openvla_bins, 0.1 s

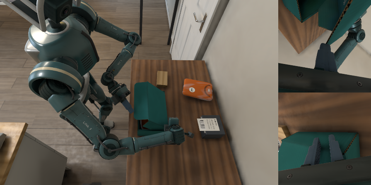R 179 182 937, 4 -5 100, -3 100 5, 20. L -41 95 847, 60 80 -3, 57 -46 -68, 0. Base. Camera 959, 1 -55 -83

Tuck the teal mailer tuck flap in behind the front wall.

128 128 128 128 128 128 46 131 133 134 129 133 125 0 128 128 128
